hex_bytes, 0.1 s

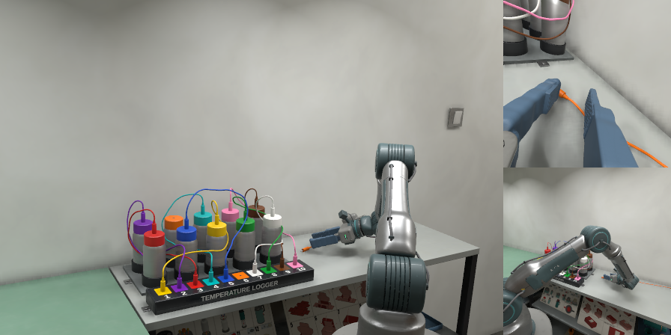R 253 656 1764, -87 37 32, 33 -5 94, 44. Base. Camera 691, 1 22 98, 100 -3 0

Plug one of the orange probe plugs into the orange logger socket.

85880880A91D81178E81E800800800
